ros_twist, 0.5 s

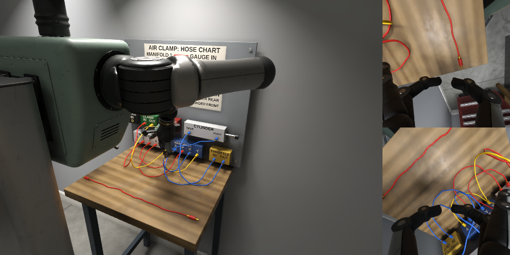R 375 -82 179, 15 20 -97, 60 76 25, 16, tips 0 -17 129, 23 100 131, 0 16 131, -23 103 129. L 305 251 113, 4 -1 -100, -93 38 -4, 16, tips 0 18 129, 23 -103 129, 0 -16 131, -23 -101 131. Base. Camera -295 -495 604, 85 37 -37, 41 -91 3

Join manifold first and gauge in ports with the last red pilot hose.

right_twist: {linear: {x: -0.083, y: -0.202, z: -0.085}, angular: {x: -0.08, y: 0.16, z: -0.82}}
right_gripper: {position: 0.016}
right_thumb: {thumb_x: 0.000, thumb_y: 0.000, thumb_z: 0.000}
right_index: {index_x: 0.000, index_y: 0.000, index_z: 0.000}
right_middle: {middle_x: 0.000, middle_y: 0.000, middle_z: 0.000}
right_ring: {ring_x: 0.000, ring_y: 0.000, ring_z: 0.000}
left_twist: {linear: {x: -0.013, y: 0.004, z: -0.076}, angular: {x: -0.02, y: -0.01, z: 0.48}}
left_gripper: {position: 0.017}
left_thumb: {thumb_x: 0.000, thumb_y: 0.000, thumb_z: 0.000}
left_index: {index_x: 0.000, index_y: 0.000, index_z: 0.000}
left_middle: {middle_x: 0.000, middle_y: 0.000, middle_z: 0.000}
left_ring: {ring_x: 0.000, ring_y: 0.000, ring_z: 0.000}
cmd_vel: {linear: {x: 0.000, y: 0.000}, angular: {z: 0.000}}
